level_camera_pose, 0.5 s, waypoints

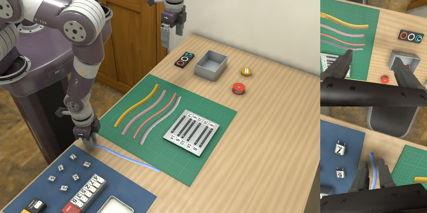R -249 820 604, 1 100 0, 12 0 99, 24. L 48 603 942, 0 100 0, 55 0 83, 91. Base. Camera 842, 0 72 69, 100 0 0
R438705401501600500512500599024 L512651485500600500555500583091 B500500500

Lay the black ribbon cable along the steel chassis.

R445695404501600500479500598027 L512661478499600500578500562072
